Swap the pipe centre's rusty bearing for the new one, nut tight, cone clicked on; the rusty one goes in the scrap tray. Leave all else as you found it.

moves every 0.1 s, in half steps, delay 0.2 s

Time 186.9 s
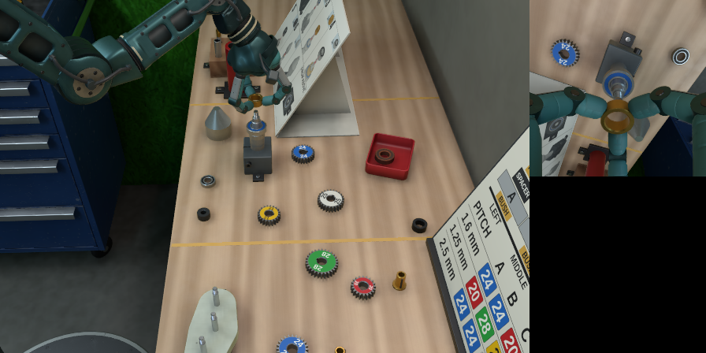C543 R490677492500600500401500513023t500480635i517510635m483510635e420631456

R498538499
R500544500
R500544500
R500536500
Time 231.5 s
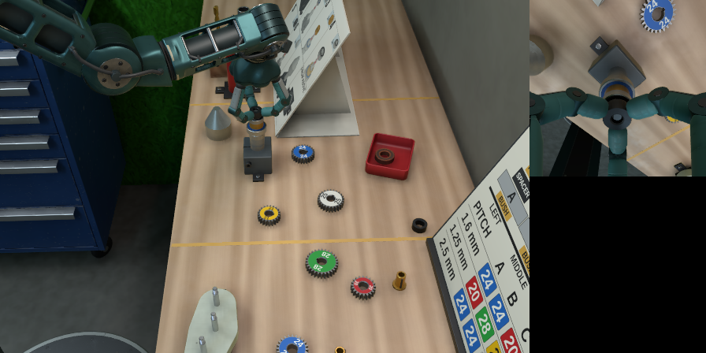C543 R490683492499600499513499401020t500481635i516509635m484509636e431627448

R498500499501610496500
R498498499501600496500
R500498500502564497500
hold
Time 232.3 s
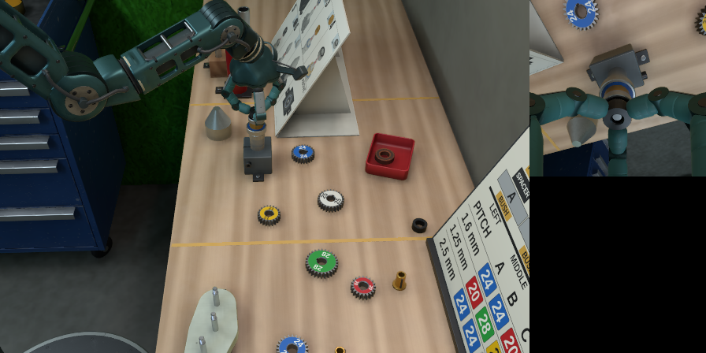C543 R490683492499600500424500435020t500481636i516509635m484509636e420634448

R500498500500486500500t500502499i497498498m503498498
R500498500500450500500t500499500i501500500m499500500
R500500500500414500500t500499500m499501500
R498500499500398500500t500498500i501501500m498501500
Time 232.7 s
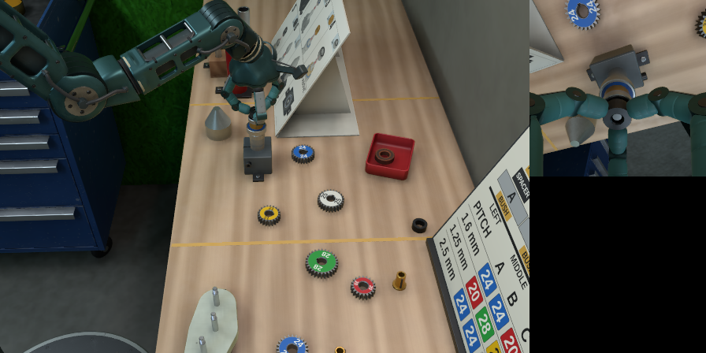C543 R490683492499600500430499428021t500481636i516509636m484509636e421634448

R500498500500394500500t500498500i502501500m498501500
R500500500503394499500t500497499i503502499m497502500
R503500499503394499500t500497499
R503500499500394500500t500498500i502501500
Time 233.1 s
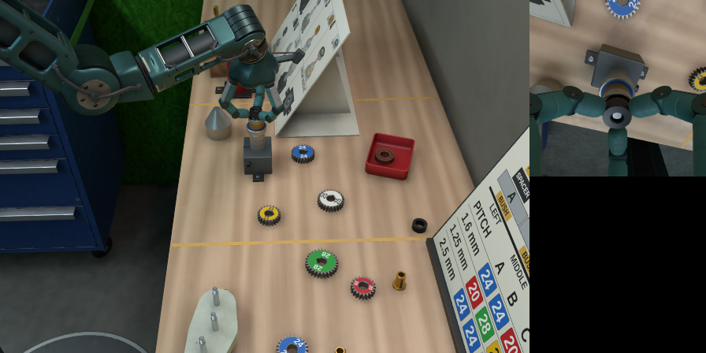C543 R490683492500600499498499400026t500478636i518511636m482511636e431627448

R502498501500394500500
R502498501502394497500
R500498500503396492500
R499500502502396490500i501500501
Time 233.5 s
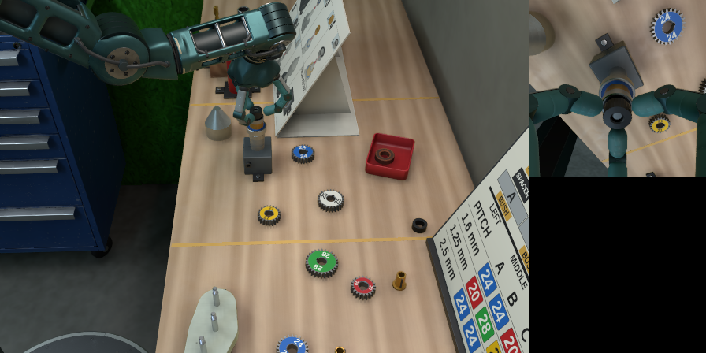C543 R490683492501600500570500428031t500476636i520512636m479512636e444613454

R499500502501394488500t500500501
R499498502499394487500
R497500501496394488500
R497500501492394490500m499500501
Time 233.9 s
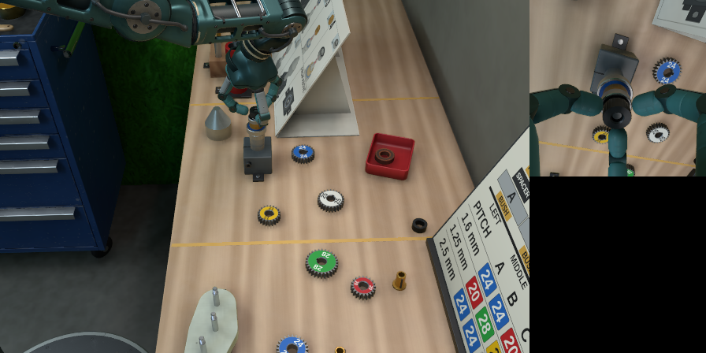C543 R491683492507600505600493498031t500476636i521512636m479512636e448602462

R500500500490396493500
R500500500490396498500
R499500502487394501500
R499500502488394504500
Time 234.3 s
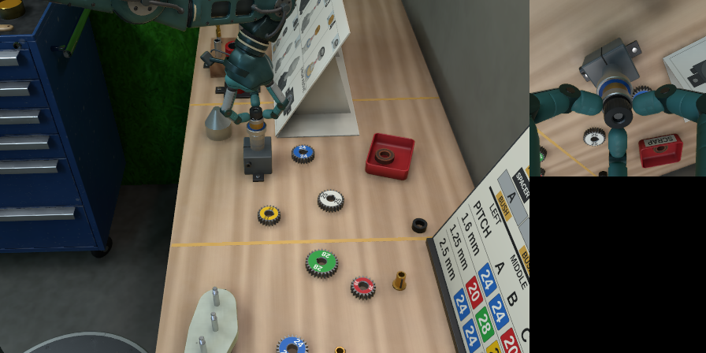C543 R491683492509599506571489569032t500476637i521512637m479512637e445601468

R500498500488396506500
R498500499491394506500
R498502499492394504500
R497502498496394502500
